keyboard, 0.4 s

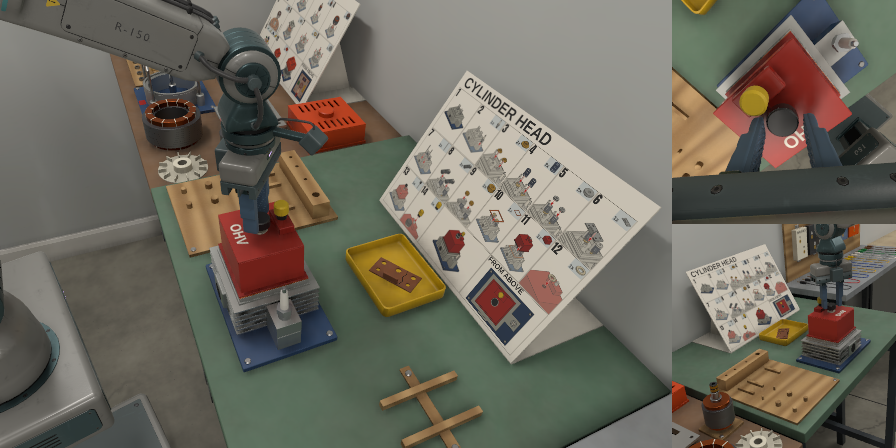R -90 479 561, 1 100 0, -21 0 -98, 36. Base. Camera 1454, 3 66 75, 100 -5 0

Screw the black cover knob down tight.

> d1 s3 q46
